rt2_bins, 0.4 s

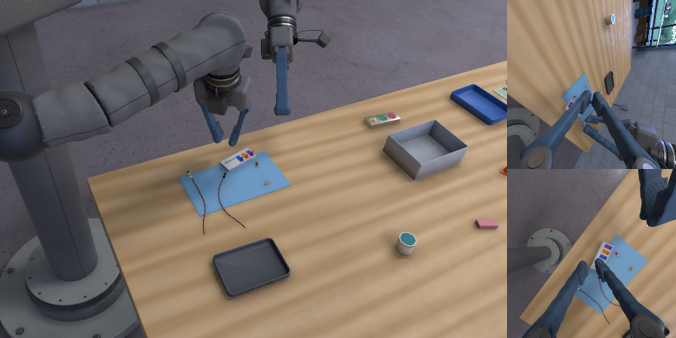R 493 133 74, -4 20 -98, 95 31 2, 16. L 564 237 117, 47 -65 -60, 18 -59 78, 3. Camera 877 -471 683, -33 64 -70, 84 53 9

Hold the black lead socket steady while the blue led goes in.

0 144 104 135 100 123 125 223 128 128 128 128 128 128 255
